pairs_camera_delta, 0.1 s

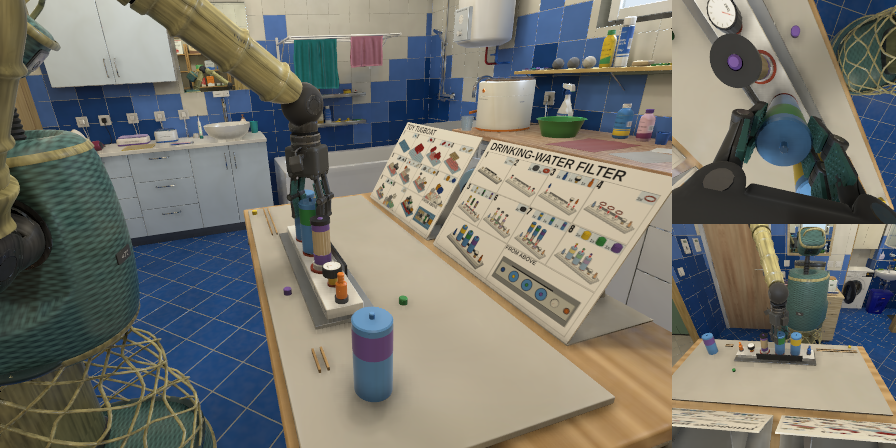R -56 -32 845, 6 92 38, -86 -15 48, 53. Base. Camera 431, -5 -93 -37

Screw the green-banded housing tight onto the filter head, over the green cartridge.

position x=-1 y=-1 z=+0 rotation rx=+0.3 ry=+6.0 rz=+2.4 grip=-8 | base forward=+0 left=+0 turn_left=+0.0
